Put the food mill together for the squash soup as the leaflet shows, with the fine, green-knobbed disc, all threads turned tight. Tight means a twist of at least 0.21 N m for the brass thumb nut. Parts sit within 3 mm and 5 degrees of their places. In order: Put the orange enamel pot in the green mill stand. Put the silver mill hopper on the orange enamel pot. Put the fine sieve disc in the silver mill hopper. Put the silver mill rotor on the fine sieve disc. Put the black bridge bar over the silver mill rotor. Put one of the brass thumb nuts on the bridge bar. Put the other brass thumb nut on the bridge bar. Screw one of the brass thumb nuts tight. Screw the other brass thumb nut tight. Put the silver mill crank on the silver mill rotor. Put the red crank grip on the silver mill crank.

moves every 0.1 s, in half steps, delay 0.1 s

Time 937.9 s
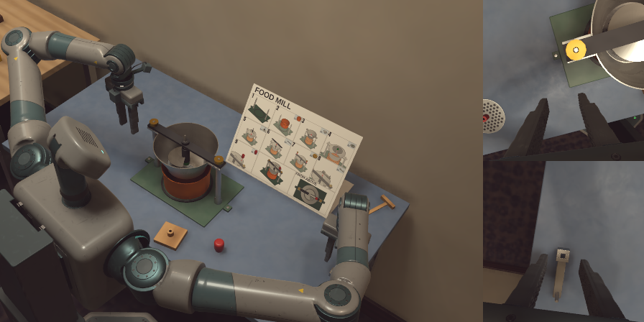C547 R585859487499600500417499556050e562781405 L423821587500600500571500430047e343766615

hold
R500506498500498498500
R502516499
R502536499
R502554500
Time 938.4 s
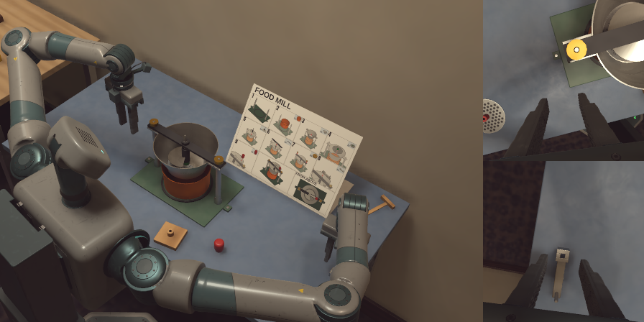C547 R585860487500600500417500555050e562781405 L423821587500600500571500430047e343766615

R500562500
R498560500
R498544500
R498530500
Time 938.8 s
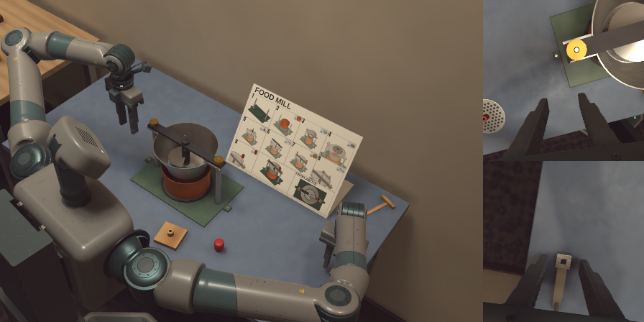C547 R586869487500600500417500555050e562785406 L423821587500600500571500430047e343766614

hold
hold
hold
R499498498500500500460
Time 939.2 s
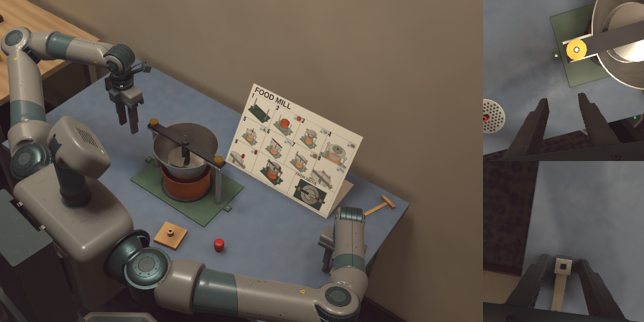C547 R586873487500600500417500555050e562787407 L423821587500600500571500430047e343766615

R499498498500500500460
R499498498500500500460
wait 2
R498498500500500500460
R498498500500500500477
hold
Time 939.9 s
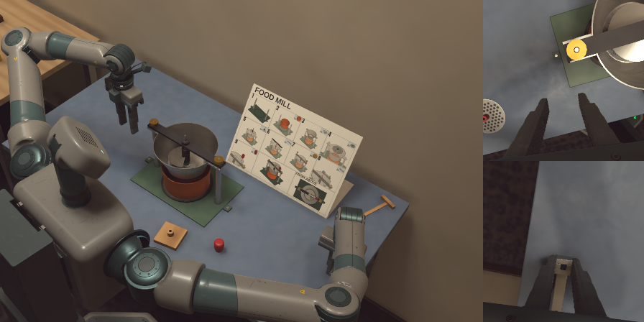C547 R586873487500600500417500555023e562787407 L423821587500600500571500430047e343766615

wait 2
R498488500
R498476501
R490456508500508500500e501480506
R475440519500516500500e501468513
R445428538500528500500
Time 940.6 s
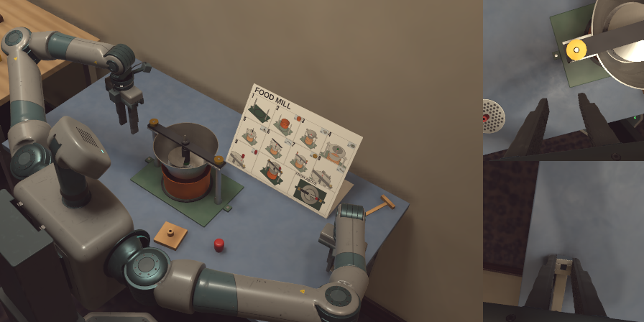C547 R585870487500600500418500557023e562786407 L423821587500600500571500430047e343766615

R420420559500536500500
R399416576500542500500
R389416584500544500500
R386414587500546500500e505450581
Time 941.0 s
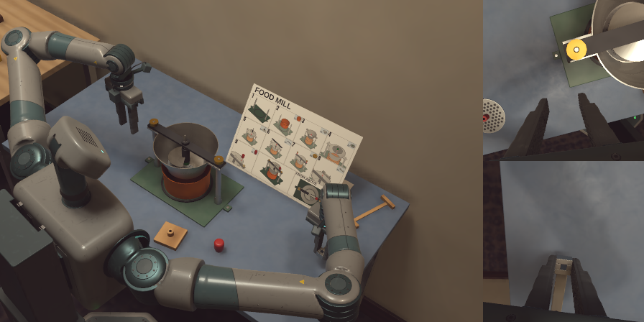C547 R573857497500600500431500572023e563780411 L423821587500600500571500430047e343765615

R385416585500546500500e501444587
R385414585500546500500e497440596
R385416585500546502500e492438599
R382418586500546502500
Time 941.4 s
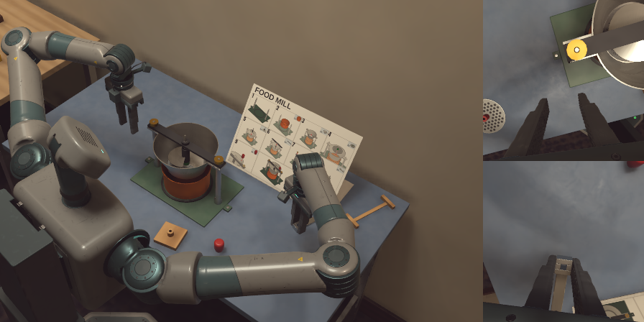C547 R554844511501600500451501587023e563771424 L423821587500600500571500430047e343765615

R384418587500546502500
R382420586500546500500
R382420586502546500500e464432613
R382420588502546500500e455430615
